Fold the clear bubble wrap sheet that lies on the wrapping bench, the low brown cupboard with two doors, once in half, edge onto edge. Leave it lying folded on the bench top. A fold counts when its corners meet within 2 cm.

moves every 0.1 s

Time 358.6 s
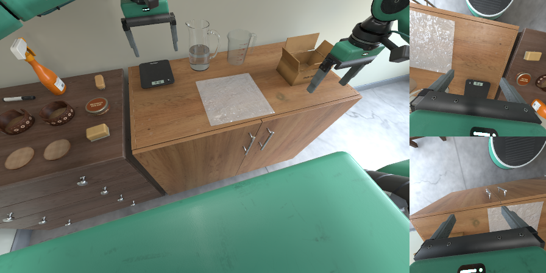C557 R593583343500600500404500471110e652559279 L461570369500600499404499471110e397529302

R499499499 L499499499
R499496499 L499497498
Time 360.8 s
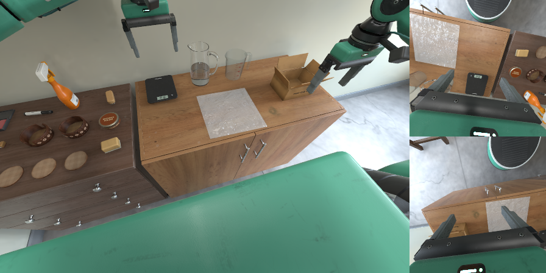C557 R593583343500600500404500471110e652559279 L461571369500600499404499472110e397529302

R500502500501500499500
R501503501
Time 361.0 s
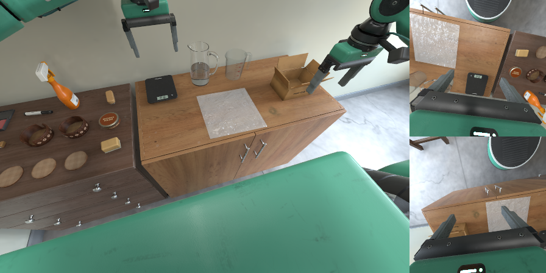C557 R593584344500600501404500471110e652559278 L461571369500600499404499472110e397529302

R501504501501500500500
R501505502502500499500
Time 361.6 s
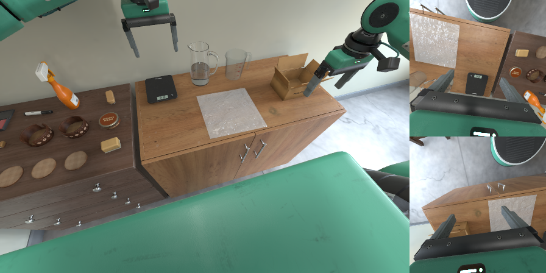C557 R594589346502600505404503471110e653561277 L461570369500600499404499472110e397529302

R502512505503500498500e499507501
R502513506503499498500e499506500
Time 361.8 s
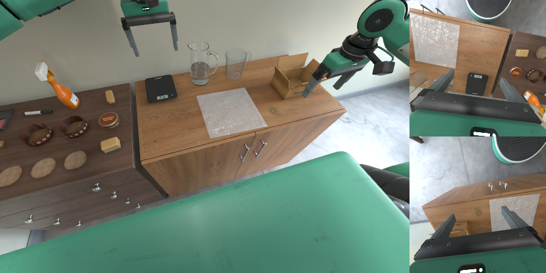C557 R595591348503600507404505471110e653562277 L461570369500600499404499472110e397529302

R501516506503498498500e499506501
R501516507504498498500e498506502 L499499498
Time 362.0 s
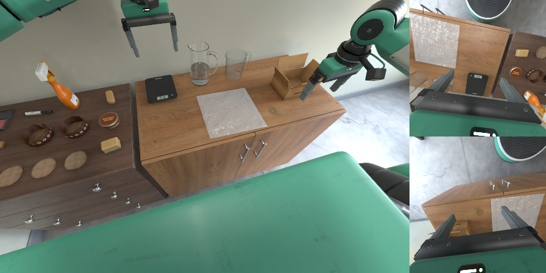C557 R595595350504600509405507470110e653564277 L461571369500600499404499472110e397529302

R500518507504498498500e499507501
R499518508504497498500e500508500
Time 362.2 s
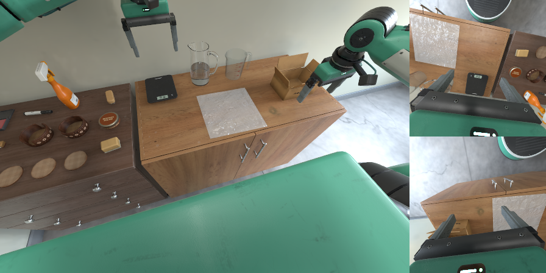C557 R596599351506599511405509469110e652566277 L461570369500600499404499472110e397529302

R497519508504497498500e499509502
R496520508505496498500e497509504
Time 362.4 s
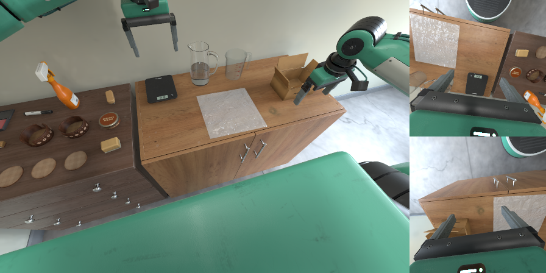C557 R595604354507599514406511467110e652569277 L461571369500600499404499472110e397529302

R494521509505495498500e497509505
R493520509505494497500e497509506
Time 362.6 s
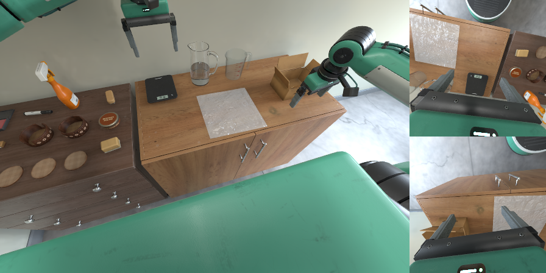C557 R594609356508598518408514464110e652571278 L461570369500600499404499472110e397529302

R491519509505494497500e497510506
R488520509505493498500e496511507
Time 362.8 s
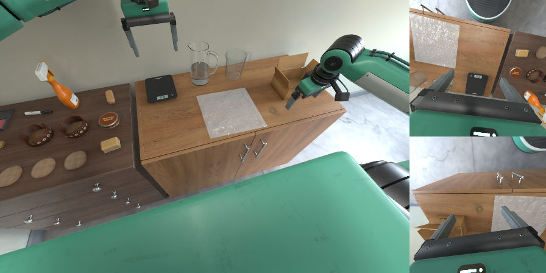C557 R592613358509597522410518461110e651573279 L461570369500600499404499472110e397529302

R486520510506492498500e496508508
R485520510506491497500e495509510
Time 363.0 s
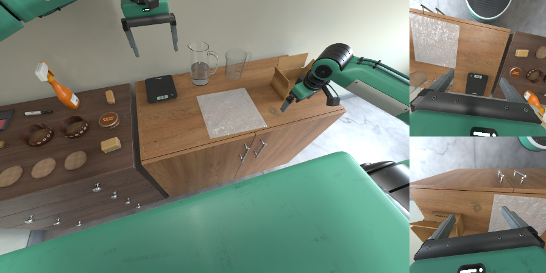C557 R589618361509596526412521456110e650575281 L461570369500600499404499472110e397529302

R482518510506490497500e494510511
R479517509506490497500e493510513
